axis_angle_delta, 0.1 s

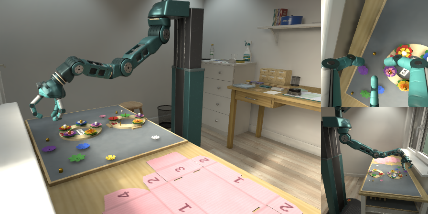R 702 274 108, 23 3 -97, -97 -10 -23, 51, tips 0 -34 139, 29 17 138, -29 17 139. Base. Camera 660 1282 416, -40 -87 -28, -91 42 0

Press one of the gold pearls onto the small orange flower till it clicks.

position: 1.6 0.6 0.4; rotation: -0.12 -0.82 0.56 1.8; gripper: 5.1; thumb: 0.0 0.0 0.0; index: 0.0 0.0 0.0; middle: 0.0 0.0 0.0
base: 0.0 0.0 0.0
